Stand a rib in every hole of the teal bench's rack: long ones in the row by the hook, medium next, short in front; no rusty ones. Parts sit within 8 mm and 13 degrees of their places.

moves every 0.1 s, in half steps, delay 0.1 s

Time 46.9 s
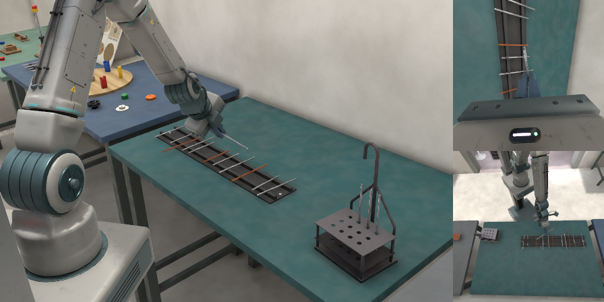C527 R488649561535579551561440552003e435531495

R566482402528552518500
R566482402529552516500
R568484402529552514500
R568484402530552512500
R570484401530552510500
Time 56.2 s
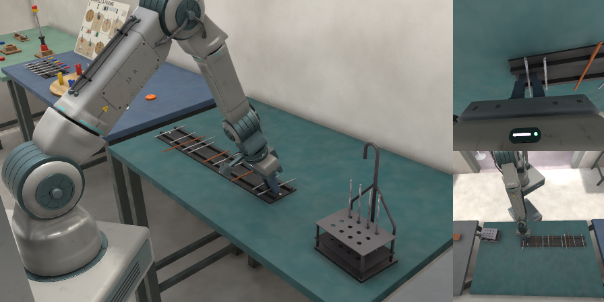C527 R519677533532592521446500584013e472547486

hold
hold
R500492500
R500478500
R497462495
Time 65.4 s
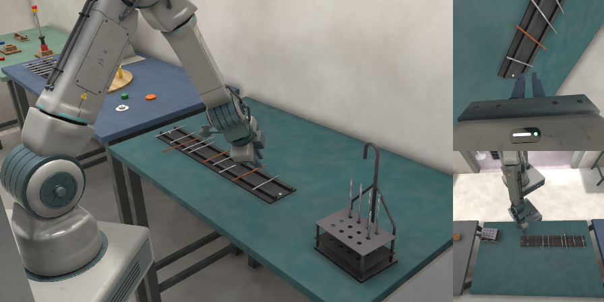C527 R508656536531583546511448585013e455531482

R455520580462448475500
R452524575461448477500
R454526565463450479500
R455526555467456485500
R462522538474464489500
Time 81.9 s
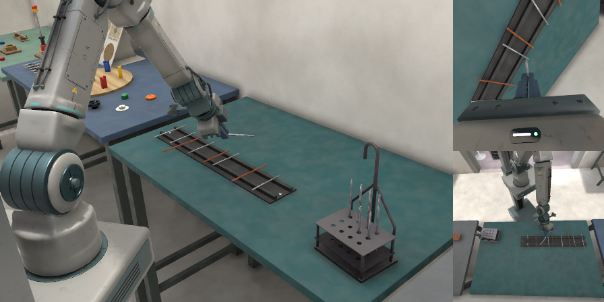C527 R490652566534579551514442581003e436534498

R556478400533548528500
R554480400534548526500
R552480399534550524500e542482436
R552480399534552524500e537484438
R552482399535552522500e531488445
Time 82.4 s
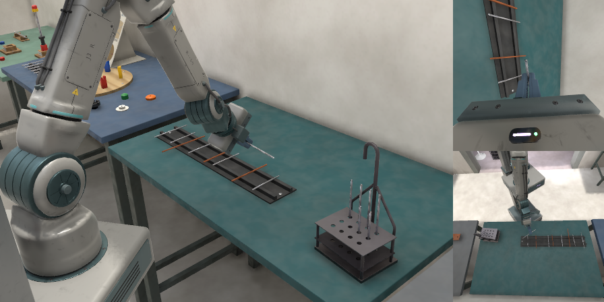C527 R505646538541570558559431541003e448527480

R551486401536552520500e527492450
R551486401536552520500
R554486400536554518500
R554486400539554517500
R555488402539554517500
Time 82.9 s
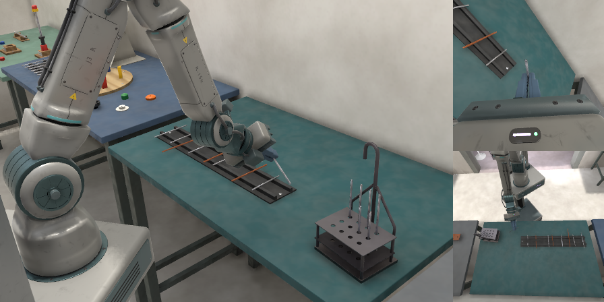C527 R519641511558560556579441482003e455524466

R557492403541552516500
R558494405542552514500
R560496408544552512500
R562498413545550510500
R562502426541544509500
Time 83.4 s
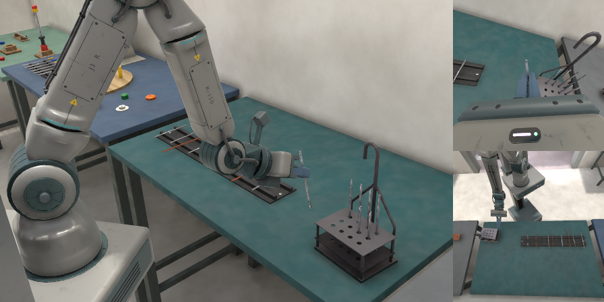C527 R535639485575549544562471427003e464526455

R557504441535536507500
R542506461526526504500
R530506478516518501500
R516502490508508501500
hold
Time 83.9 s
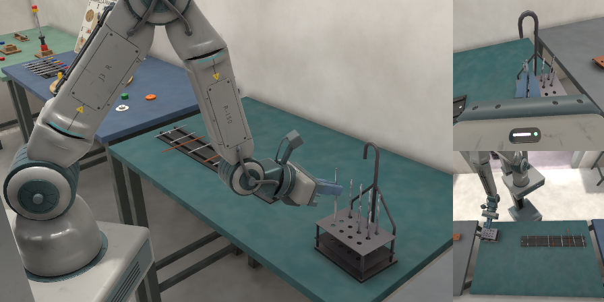C527 R548640471584542533537498407003e472531450

R500500500500500500500
hold
R501500503500500500508
R511500499
R523502495
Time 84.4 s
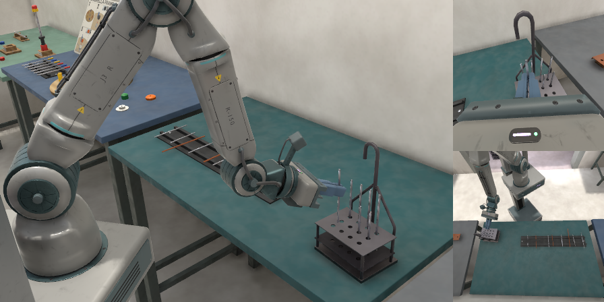C527 R549640470585542533536500407003e472532450

R527502494
R525502495
R516504497
R509508497
R503514499
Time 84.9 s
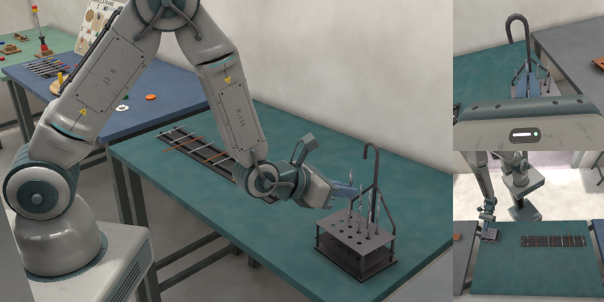C527 R555641470585542533536500407003e475534449

R500520500
R500532500
R500544500
R500552500
R500552500
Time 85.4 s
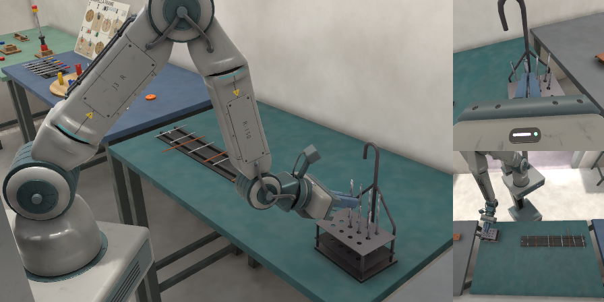C527 R555649469585542533536500407003e481539450

R500542500e530536497
R498528499
R498516499
R499508502
hold
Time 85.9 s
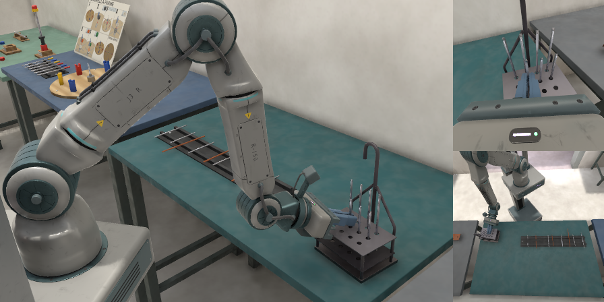C527 R555658469585542533536500407003e488547450

R500500500
hold
hold
R500500500500500500510
hold
hold
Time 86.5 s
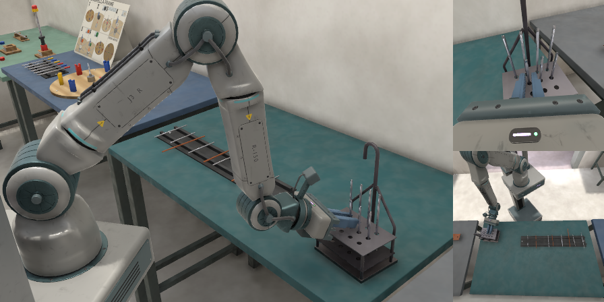C527 R555659469585542533536500407013e488548450

hold
R492496498
R478488491
R461482498496496501500
R444482517485488499500
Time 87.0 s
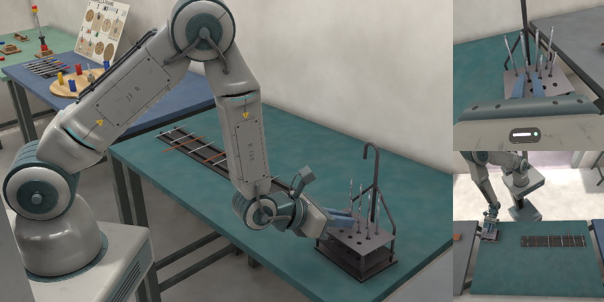C527 R552657468584542533536499407013e487546450

R433484550473478500500
R428488579461468498500
R428492598454462498500
R429496607454460498500
R430496610457458496500
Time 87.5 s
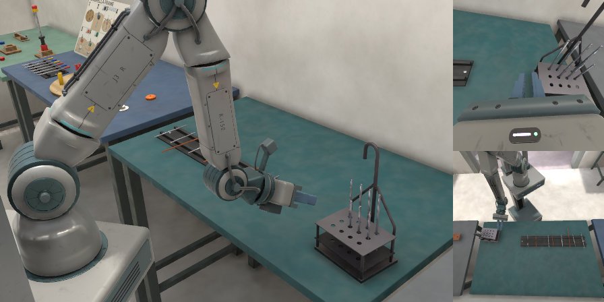C527 R533654487575553539559471425013e475537462

R431498608459454495500
R433498609462452494500
R435498609464452495500
R432498610465450493500
R433500609467450491500
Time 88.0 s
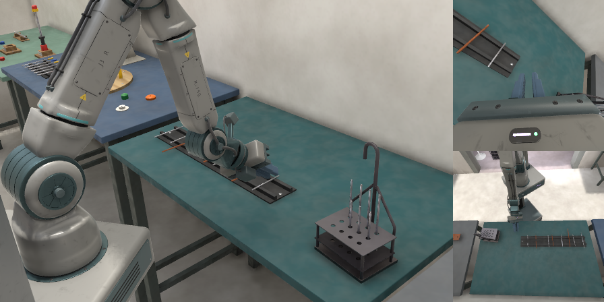C527 R515653516559565547580447472013e458531478

R433502609467448491500
R435502609470448490500
R433502609472448489500
R433502609473448487500
R434502607473448485500
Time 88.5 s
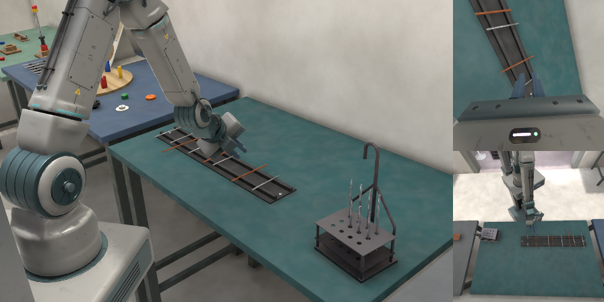C527 R496654546542575551574439529013e444530489

R432504606474448483500
R430506603473448481500
R430506603473450481500
R430508603475450479500
R431510602474450477500
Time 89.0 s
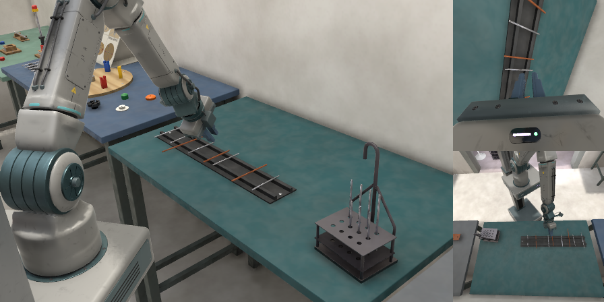C527 R478655575530582548538443573013e432535502

R430510599475452475500
R428510598475452475500
R427512596473452474500
R427514594471454474500e467558548
R422518590471454474500
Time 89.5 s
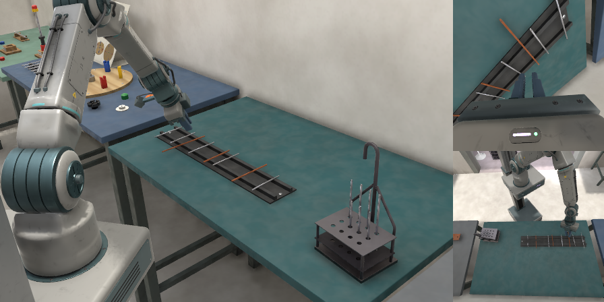C527 R458659602530587540487462592013e423547514

R417522586470452476500
R425522576471454478500
R431522562475460481500
R441520544480468485500
R457516528486478491500
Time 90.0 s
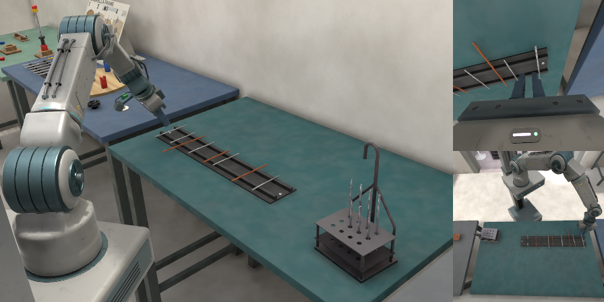C527 R438665622534590529445494583013e417567527

R477510513491488495500
R492504506
hold
hold
hold
R502518501
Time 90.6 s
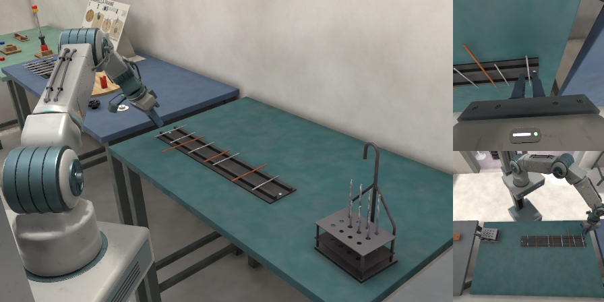C527 R433667625534590527438500579013e414575530

R504534501
R506542502
R504536501
R502528501
R500516500
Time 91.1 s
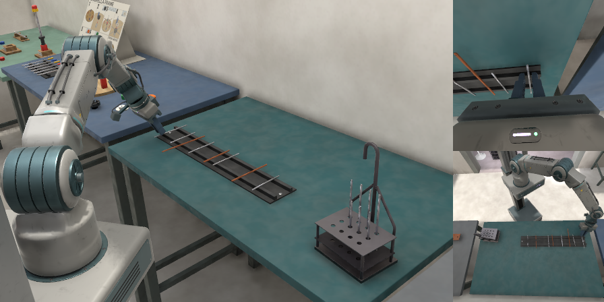C527 R434675625534590527439500579013e414580532

R500508500
R500504500
hold
hold
R501498498500500500487
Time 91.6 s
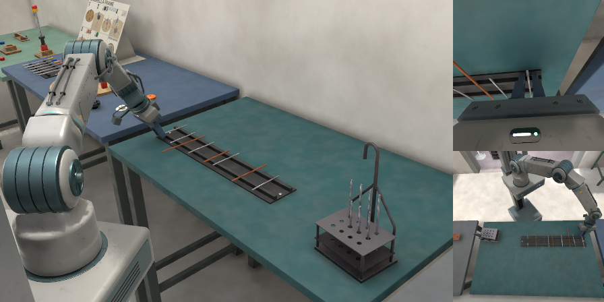C527 R434677625534590527438500579013e414582532

hold
R500500500
hold
R500492500
R500480500
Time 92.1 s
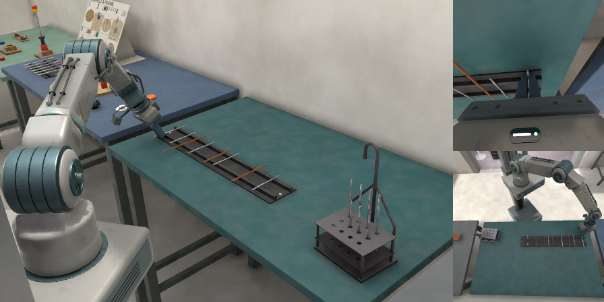C527 R434677625534590527438500579003e414582532

R497462497
R492448493
R490452492
R496476494
hold
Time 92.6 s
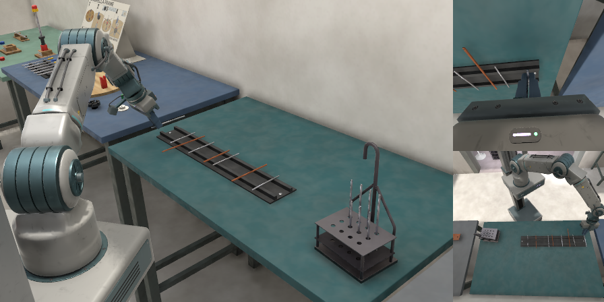C527 R433667624534590527438500579003e414574530

R500500500
hold
R508496496504504501500
R523490488509510505500
R542480476516520509500
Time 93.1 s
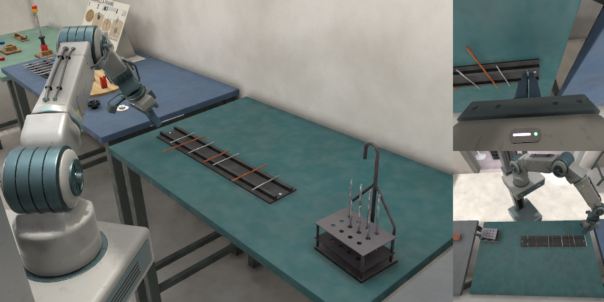C527 R433666624534590527439499579003e414573529

R558472458523530514500
R570468441528538518500
R577468426533542521500
R578468416534544526500
R577470412531546527500
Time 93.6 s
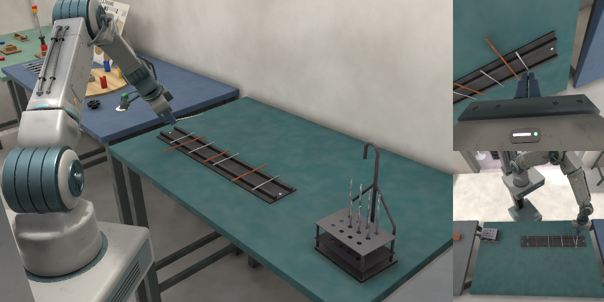C527 R449659611532587538466472590003e418554520

R576472409531546529500
R573474406529544528500
R572474402529544528500
R570476401529546528500
R570478401527546528500
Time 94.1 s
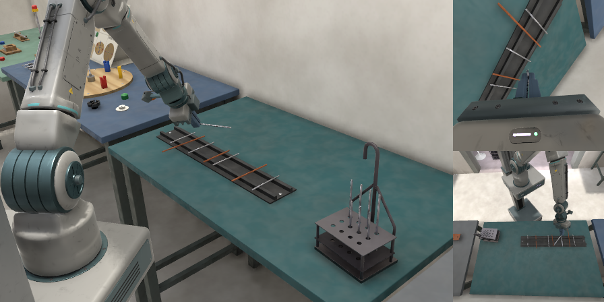C527 R469651586528581551516444581003e426537505

R570478401525546527500
R569478398525548525500
R567480398526548523500e550470432
R565480397527550521500
R568480394527550519500
